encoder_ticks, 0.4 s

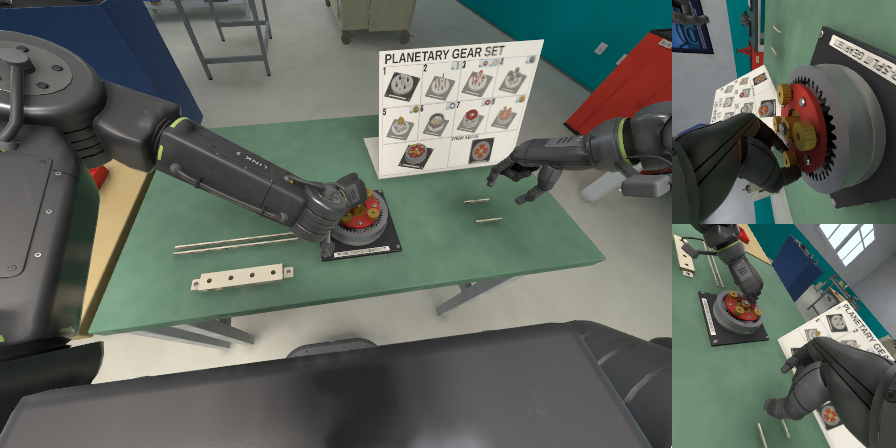R joints 124 106 -102 133 101 -74 -6, 351 -341 182, 1 0 -100, 82 58 1, 25, tips 12 13 105, 12 66 106, 5 36 62, -9 33 55, -18 33 50. L joints 107 12 -119 124 27 -63 50, 456 -65 80, 68 19 -71, -27 96 0, 11, tips 15 -23 104, 13 -54 105, 5 -38 52, -9 -35 47, -18 -35 43. Torso joints 645. Base. Head -7 57. Camera 122 -10 481, 54 -6 -84, -12 -99 0
3463,3251,886,3558,3201,1203,1984,25,12,13,105,12,66,106,5,36,62,-9,33,55,-18,33,50,3262,2183,696,3457,2350,1328,2619,11,15,-23,104,13,-54,105,5,-38,52,-9,-35,47,-18,-35,43,645,0,0,2048,1972,2696

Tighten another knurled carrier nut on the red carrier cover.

3463,3251,885,3557,3201,1204,1983,25,13,13,105,12,66,106,5,37,62,-9,33,55,-18,33,50,3264,2212,687,3464,2320,1393,2591,0,15,-52,92,18,-24,90,5,-38,52,-9,-35,47,-18,-35,43,645,0,0,2048,1972,2695
